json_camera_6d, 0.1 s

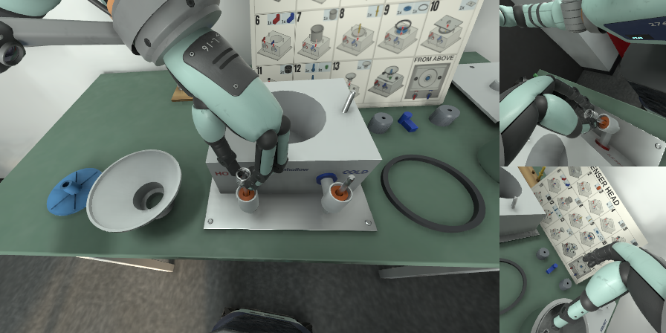R 354 -115 127, 7 56 83, -29 -78 55, 81, tips 13 -10 103, 18 89 104, 3 90 105. L -6 5 182, 1 60 80, -90 -35 27, 6, tips 13 -29 104, 20 -50 106, 4 -46 105. Base. Camera 286, -7 -56 -83
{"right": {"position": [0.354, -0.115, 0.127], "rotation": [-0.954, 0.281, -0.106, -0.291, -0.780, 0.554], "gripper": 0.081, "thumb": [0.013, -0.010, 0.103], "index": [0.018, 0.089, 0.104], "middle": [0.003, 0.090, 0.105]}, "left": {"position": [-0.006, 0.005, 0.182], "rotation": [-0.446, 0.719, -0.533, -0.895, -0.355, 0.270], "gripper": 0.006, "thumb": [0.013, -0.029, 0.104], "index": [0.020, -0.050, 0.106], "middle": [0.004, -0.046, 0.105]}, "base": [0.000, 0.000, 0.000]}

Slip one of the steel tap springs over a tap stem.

{"right": {"position": [0.354, -0.115, 0.127], "rotation": [-0.954, 0.282, -0.105, -0.291, -0.780, 0.554], "gripper": 0.081, "thumb": [0.013, -0.010, 0.103], "index": [0.018, 0.089, 0.104], "middle": [0.003, 0.090, 0.105]}, "left": {"position": [-0.005, 0.014, 0.196], "rotation": [-0.446, 0.720, -0.532, -0.895, -0.355, 0.270], "gripper": 0.000, "thumb": [0.015, -0.037, 0.102], "index": [0.019, -0.043, 0.104], "middle": [0.005, -0.045, 0.105]}, "base": [0.000, 0.000, 0.000]}
